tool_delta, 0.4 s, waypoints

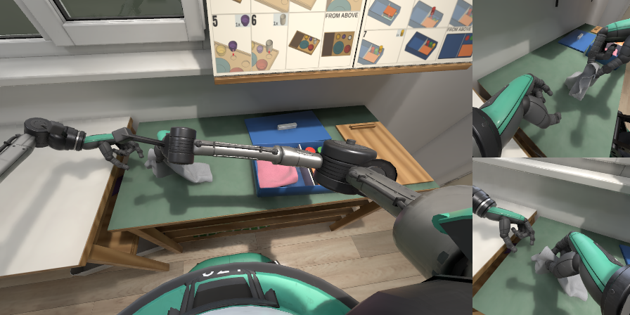R -230 417 300, -49 87 -7, -17 -1 98, 0, tips 15 40 123, 17 55 124, 7 45 62, -10 43 56, -22 42 51. L -341 470 327, 54 76 -36, -47 -8 -88, 27, tips 15 -18 124, 15 -76 125, 7 -43 74, -10 -40 66, -22 -40 59. Base. Head -8 49. Camera 568, 1 81 59, 100 -1 0

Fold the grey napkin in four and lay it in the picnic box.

R500500500t501515494i503485494m500500500r500500500l500500500 L513475513480495527500t500500500i500500500m500500500l500500500 B500500500 E499499
